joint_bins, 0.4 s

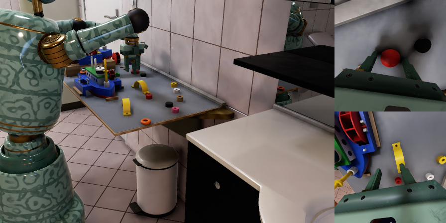R joints 128 23 -111 97 -98 92 -46, 531 -91 891, -1 0 -100, 100 -6 -1, 51. L joints 106 15 -108 46 -100 83 -31, 712 168 787, 11 -8 -99, -58 -81 0, 70. Torso joints 182. Base. Camera -289 -1381 1331, 58 71 -40, 78 -62 2

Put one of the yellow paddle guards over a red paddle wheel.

120 128 123 108 126 124 109 118 128 128 128 128 128 128 128 162 128 128 128 128
